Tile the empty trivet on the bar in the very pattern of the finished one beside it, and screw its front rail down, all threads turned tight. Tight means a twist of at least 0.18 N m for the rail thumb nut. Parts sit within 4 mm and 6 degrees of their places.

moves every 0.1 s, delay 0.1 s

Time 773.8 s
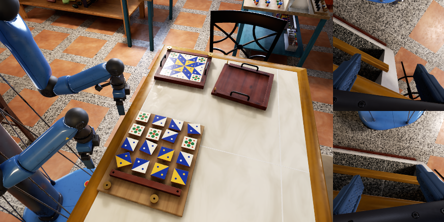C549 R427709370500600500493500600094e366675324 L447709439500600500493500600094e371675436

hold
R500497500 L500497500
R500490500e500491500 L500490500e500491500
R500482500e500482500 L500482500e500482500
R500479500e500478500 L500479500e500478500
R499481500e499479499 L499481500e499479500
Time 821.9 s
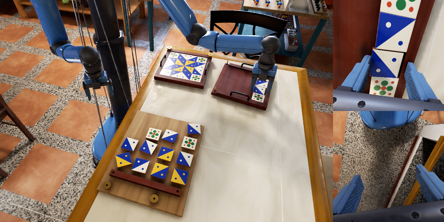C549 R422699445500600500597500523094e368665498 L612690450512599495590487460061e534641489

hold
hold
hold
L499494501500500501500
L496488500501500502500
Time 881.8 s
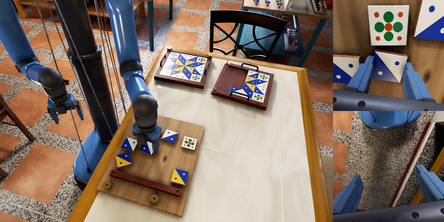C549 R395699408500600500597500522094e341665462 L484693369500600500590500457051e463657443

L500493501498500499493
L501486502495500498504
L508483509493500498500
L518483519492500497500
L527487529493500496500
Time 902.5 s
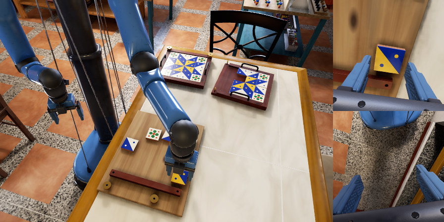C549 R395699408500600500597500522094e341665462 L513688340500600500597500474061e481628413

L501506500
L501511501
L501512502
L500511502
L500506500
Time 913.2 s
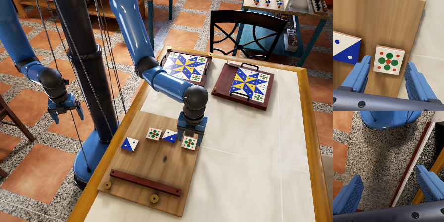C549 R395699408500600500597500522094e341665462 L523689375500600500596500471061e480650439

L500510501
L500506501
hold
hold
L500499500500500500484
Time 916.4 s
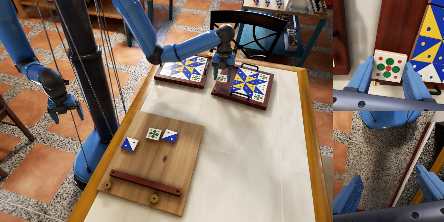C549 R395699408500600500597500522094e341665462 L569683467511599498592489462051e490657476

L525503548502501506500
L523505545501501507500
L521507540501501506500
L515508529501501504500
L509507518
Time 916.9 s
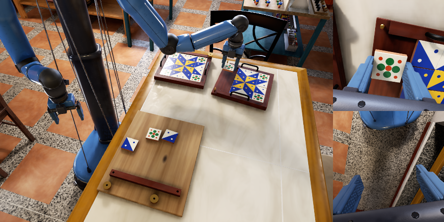C549 R395699408500600500597500522094e341665462 L581687489499600500592500460051e504649484

L503504508
L501501502500500499500
hold
L499499499
hold
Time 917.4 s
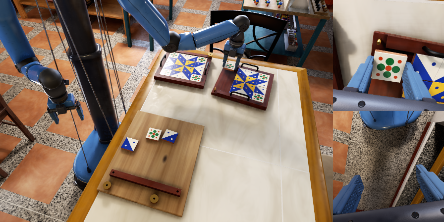C549 R395699408500600500597500522094e341665462 L582688491500600500592500460051e505648485

L500500500
L500504500
L500506500
L500507501
L501506502
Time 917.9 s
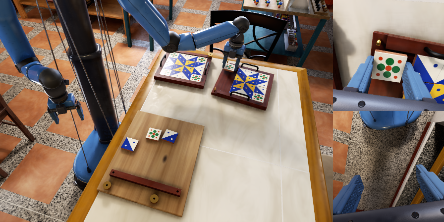C549 R395699408500600500597500522094e341665462 L582690491500600500592500460051e504649485

L501504502
L500503501500500500510
hold
hold
hold
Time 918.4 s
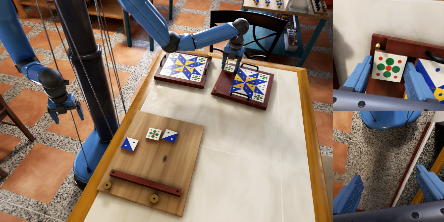C549 R395699408500600500597500522094e341665462 L582692492500600500592500460061e504649485

L500499500499500498500
L501497500497500493500
L501494499495500488500
L505495497496500491500
L510498495
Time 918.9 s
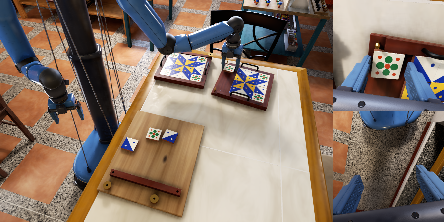C549 R395699408500600500597500522094e341665462 L583690491512599495591487460061e499652486

L511500494
L509499496
L504495498500500501500
L499487500501500503500
L498474501504500506500
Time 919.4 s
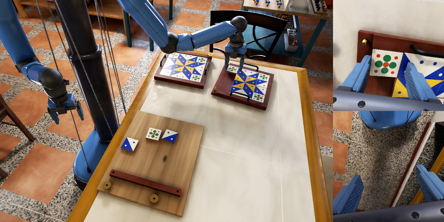C549 R396699408500600500597500522094e341665462 L587688490510599495591489460061e503649485

L498466501505500508500
L499476501503500506500
L500492500
hold
hold
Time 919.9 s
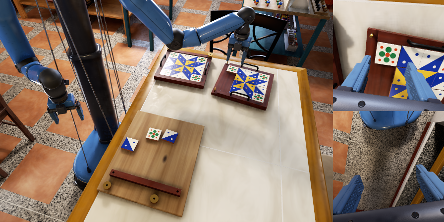C549 R395699408500600500597500522094e341665462 L586678490502600500591498460061e509645485

B500499500
B500491500
B500477500
B500464500
B500456500
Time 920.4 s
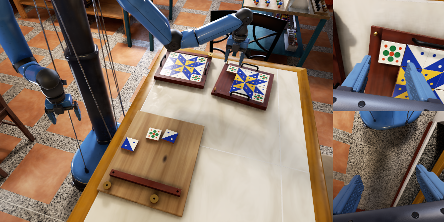C549 R389699407499600500597501522094e333665460 L580680489501600499592499460061e501645483

B500456500
B499463500
B499476500
hold
hold
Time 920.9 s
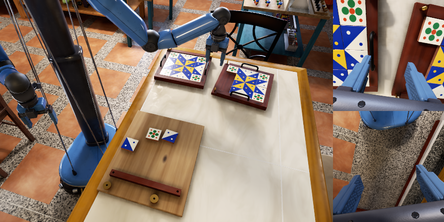C549 R368699402501600500597499522094e316665456 L559676484503600500591497460061e484645479

hold
hold
hold
hold
hold
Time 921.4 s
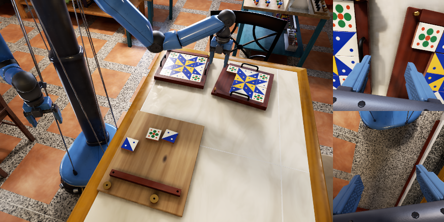C549 R373699403500600500597500522094e318665457 L563679485502600500592498460061e486645480

hold
hold
hold
L498499493500494499500
L490494484500487496500
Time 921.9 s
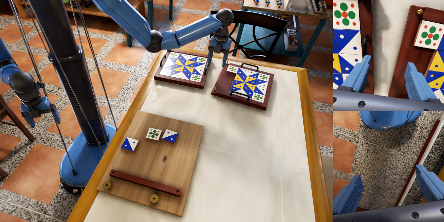C549 R372699403500600500597500522094e317665457 L562678484503600500593497463061e484646479

L482492475499484494500
L478493468498484492500
L478496463497485492500
L479499462496485493500
L479500462496485495500
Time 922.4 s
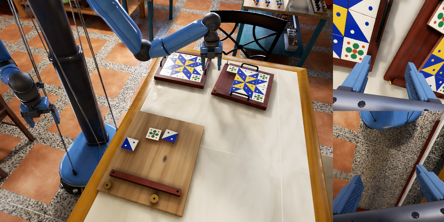C549 R371699403500600500597500522094e317665456 L551675466517599499598483492061e471655472

L478500462495486497500
L478499462494486498500
L477499461494485499500
L476499461494485500500
L477500461494485500500
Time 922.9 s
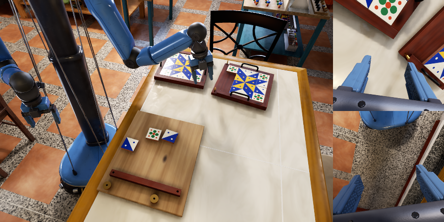C549 R371699403500600500597500522094e317665457 L539675445522597495595479522061e460659466

L478501462494486501500
L478500462493486501500
L478500462493485502500
L478500461493485502500
L477500461494486503500
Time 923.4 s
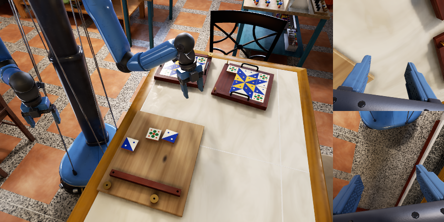C549 R371699403500600500597500522094e317665457 L528675426523597490587484547061e455660462

L477500462494486504500
L478501462494485504500
L478502461495485505500
L478504462497486506500
L478507462498486507500
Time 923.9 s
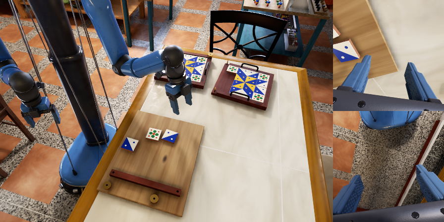C549 R371699403500600500597500522094e317665457 L515676402518597487569497572061e452660454

L478511463499485508500
L479513465501485508500
L482516471503485508500
L487517477505485508500
L492515486505487507500
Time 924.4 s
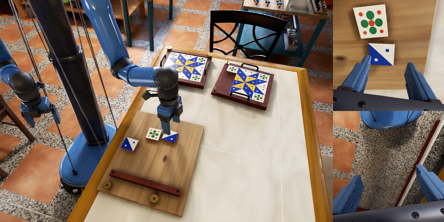C549 R371699403500600500597500522094e317665457 L505684384506600495546502589061e454656444

L496512494504490505500
L499507499502494503500
hold
hold
hold
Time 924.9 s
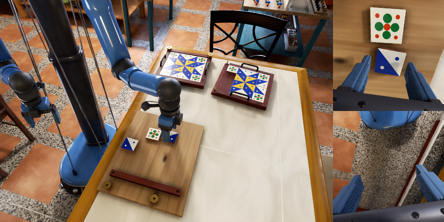C549 R371699403500600500597500522094e317665457 L504688383502600499537500593061e455655442

hold
hold
L502506500501500501500
L503512500501500502500
L502512500
L500510500
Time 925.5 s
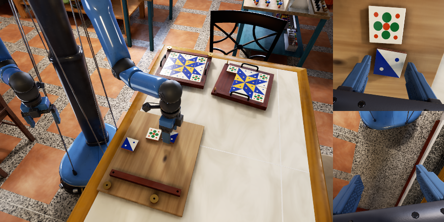C549 R371699403500600500597500522094e317665457 L505691383500600500537500593061e455654442

L499506501
hold
L500499500
L500499500500500500484
hold
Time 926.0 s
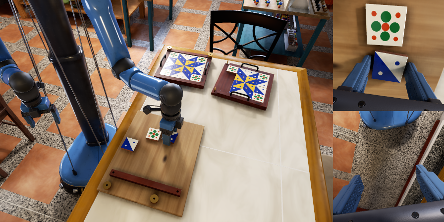C549 R371699403500600500597500522094e317665457 L505693383500600500537500593061e455655442

hold
hold
hold
hold
L500499500
L500493500500500500493
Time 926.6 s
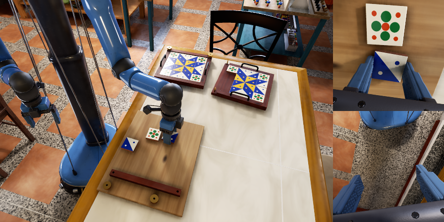C549 R371699403500600500597500522094e317665457 L505693383500600500537500593051e455655442

L501485501499500499504
L507480509496495497500
L513480519494488495500
L521483529493484495500
L528486537494483495500
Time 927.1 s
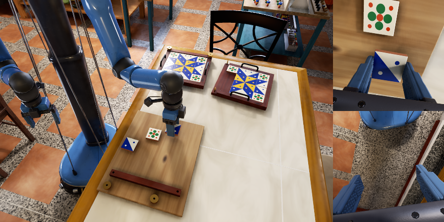C549 R371699403500600500597500522094e317665456 L509685388506600493526505596051e455656445

L531490541497483496500
L532494542498483498500
L532497542499482499500
L532498541500482500500
L532499541500483501500
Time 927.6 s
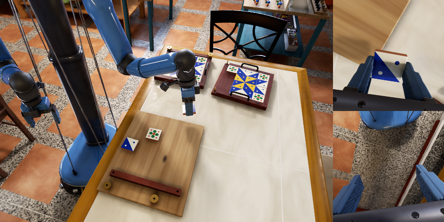C549 R371699403500600500597500522094e317665457 L527681413513599491490510599051e459658456

L532499542500483501500
L531499542501482501500
L531499542501482502500
L531500541501482503500
L532500541501483504500
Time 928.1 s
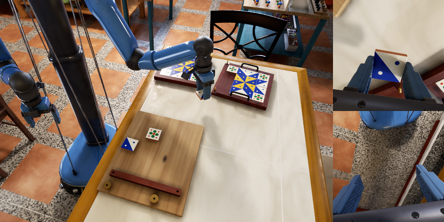C549 R371699403500600500597500522094e317665457 L545681436511599496457508590051e469655462

L532499541501483505500
L531499542501482506500
L531501542501482506500
L532502542501483505500
L532503541501483502500
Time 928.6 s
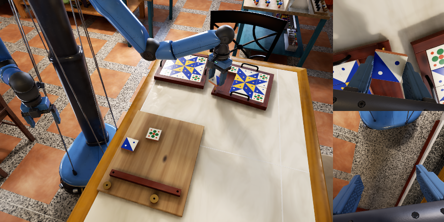C549 R371699403500600500597500522094e317665457 L562681460500600499430501571051e485645469

L530505540500483500500
L527508537500482500500
L524510532500483500500
L517511522501486499500
L510511512501489499500
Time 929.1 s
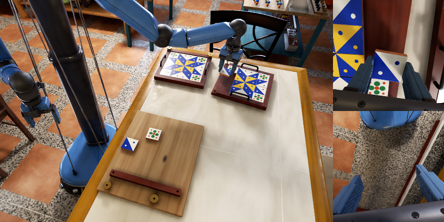C549 R371699403500600500597500522094e317665457 L575686478499600500411499546051e496634477

L504507504500494499500
L501502501500498499500
hold
hold
hold
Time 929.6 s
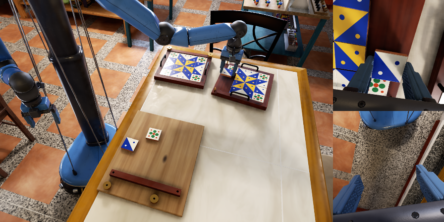C549 R371699403500600500597500522094e317665457 L577688479500600500409500540051e497634477

hold
L500503500
L500506500
L500507501
L501506502
L500504501
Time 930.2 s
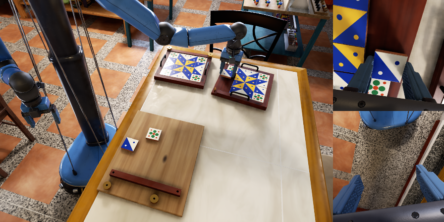C549 R371699403500600500597500522094e317665457 L577691480500600500409500541051e497634477

L500502500500500500510
L500501500
hold
hold
L500499500499500499500
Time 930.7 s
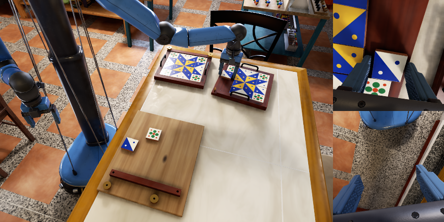C549 R371699403500600500597500522094e317665457 L577692480500600500409500541061e497633477

L500497500497500493500
L501494500495500488500
L505495498496500491500
L510498495
L511499494
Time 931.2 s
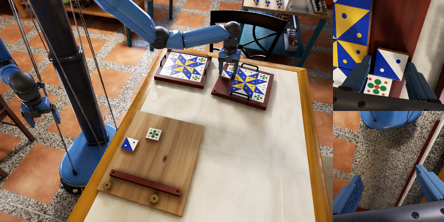C549 R371699403500600500597500522094e317665456 L579690479512599495409514540061e493638478

L509500495500500500500
hold
hold
hold
hold
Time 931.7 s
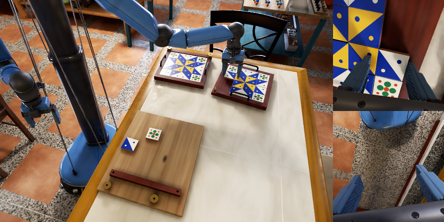C549 R371699403500600500597500522094e317665457 L582690478512599495409514540061e494636478

L500500500
L500499500
L499494501500500501500
L496489500501500502500
L490484493501501502500
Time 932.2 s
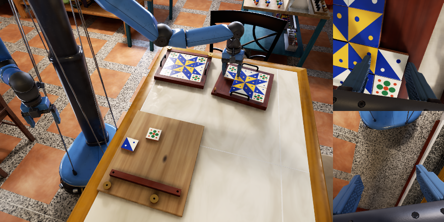C549 R371699403500600500597500522094e317665457 L581689478512599495409513540061e495636478

L481482484501503501500
L471485475501506500500
L464489468501509501500
L461492465501511501500
L461495465502513501500
